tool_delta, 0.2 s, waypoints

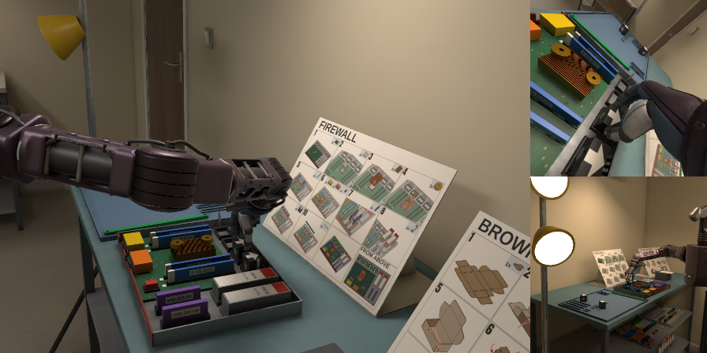R -28 506 976, -1 100 0, -40 -1 91, 35, tips 12 14 104, 20 62 106, 5 62 105, -9 36 47, -18 35 43. Base. Camera 554, 1 34 94, 100 -4 0

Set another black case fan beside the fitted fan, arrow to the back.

R500500504500500500485t501517497i499492499m500491498r500500500l500500500
